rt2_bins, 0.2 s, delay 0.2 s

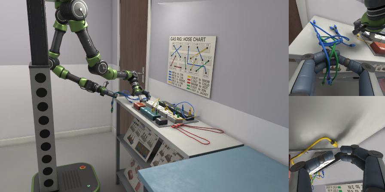R 622 -129 877, 62 -33 -71, 70 65 30, 16, tips 0 -17 130, 12 16 130, -12 15 131. L 427 39 890, 90 -17 -40, -10 -98 19, 0, tips 0 3 129, 12 -2 131, -12 -3 130. Base. Camera -108 -1627 1334, 41 88 -24, 91 -41 3

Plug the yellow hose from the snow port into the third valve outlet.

0 128 128 121 128 128 128 223 128 128 128 128 128 128 128 128 128 128 128 128 128 128 128 255 128 128 128 128 128 128 128 128 128 128 128 128
